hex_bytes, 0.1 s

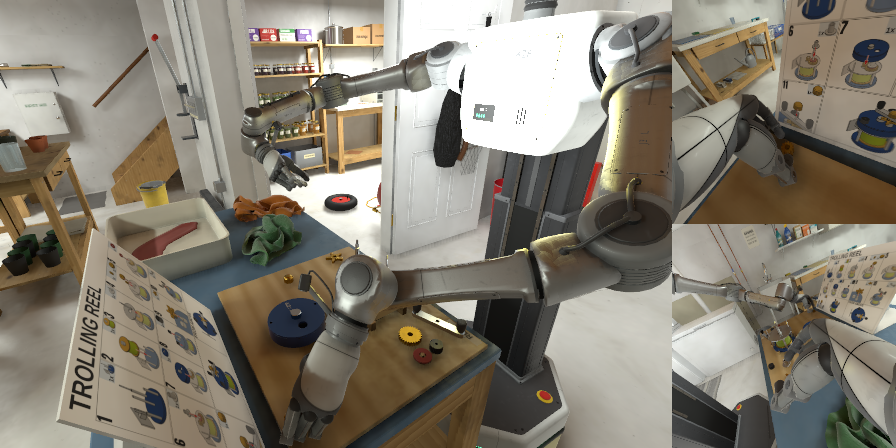R -98 288 901, 82 57 -5, -6 0 -100, 21, tips 15 24 122, 17 77 124, 7 47 80, -11 43 71. L -87 470 315, -41 91 10, 20 -2 98, 17, tips 16 -28 122, 18 -74 124, 7 -47 81, -11 -44 72. Base. Camera 498, -2 43 90, 100 4 0

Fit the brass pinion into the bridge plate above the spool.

8077FD7FF800800800CB08008008008008008008008008008008008007F47F683E800800800EA28077D280080682E800800800800800800800800800800
